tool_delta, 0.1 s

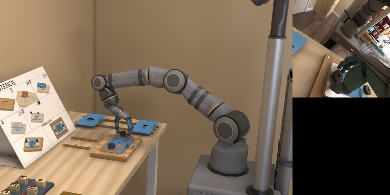R -70 652 1736, 0 100 1, 81 0 -59, 37, tips 13 14 104, 20 64 105, 5 64 105. Base. Camera 1549, 1 28 96, 100 -4 0

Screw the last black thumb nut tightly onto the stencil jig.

R500500500500500500493t500505500i500495500m500495500 B500500500
